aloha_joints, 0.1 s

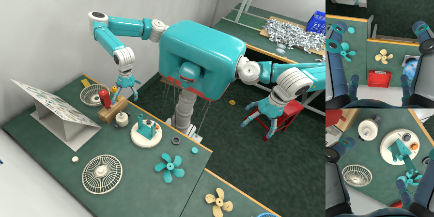R joints 92 59 -76 114 100 -86 -16, 414 -181 269, 4 0 -100, 1 100 0, 96, tips 0 -56 123, 96 0 108, 0 53 123, -96 0 108. L joints 44 118 -20 130 126 -92 1, 261 397 368, -1 0 -100, -79 61 0, 124, tips 0 69 123, 69 0 124, 0 -69 124, -69 0 124. Torso joints 488. Base. Camera 823 265 901, -55 -31 -78, -57 82 8
[0.775, 2.065, -0.355, 2.275, 2.201, -1.607, 0.017, 0.99, 0.000, 0.069, 0.123, 0.069, 0.000, 0.124, 0.000, -0.069, 0.124, -0.069, 0.000, 0.124, 1.604, 1.025, -1.321, 1.982, 1.739, -1.504, -0.274, 0.76, 0.000, -0.056, 0.123, 0.096, 0.000, 0.108, 0.000, 0.053, 0.123, -0.096, 0.000, 0.108, 0.488, 0.000, 0.000, 0.000]

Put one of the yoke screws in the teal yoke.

[0.775, 2.064, -0.356, 2.277, 2.199, -1.605, 0.018, 0.99, 0.000, 0.068, 0.124, 0.069, 0.000, 0.124, 0.000, -0.069, 0.124, -0.069, 0.000, 0.124, 1.558, 1.163, -1.323, 2.045, 1.716, -1.480, -0.408, 0.64, 0.000, -0.050, 0.122, 0.096, 0.000, 0.108, 0.000, 0.043, 0.122, -0.096, 0.000, 0.108, 0.489, 0.000, 0.000, 0.000]
